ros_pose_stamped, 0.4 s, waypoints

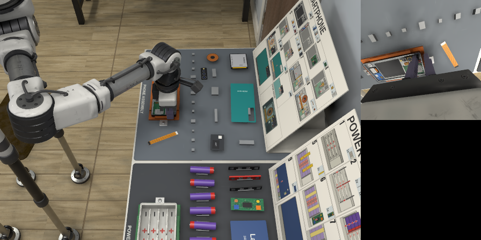R 641 -92 27, 0 0 -100, -2 -100 0, 17. Base. Camera 705 -830 936, -3 61 -79, 100 0 -4
pose: {position: {x: 0.6410, y: -0.0920, z: 0.0265}, orientation: {x: -1.000, y: 0.008, z: 0.000, w: 0.001}}
gripper: {position: 0.0170}
base: {forward: 0.0000, left: 0.0000, turn_left: 0.000}

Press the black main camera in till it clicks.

pose: {position: {x: 0.6419, y: -0.0914, z: 0.0324}, orientation: {x: -1.000, y: 0.009, z: 0.003, w: -0.001}}
gripper: {position: 0.0173}
base: {forward: 0.0000, left: 0.0001, turn_left: 0.000}
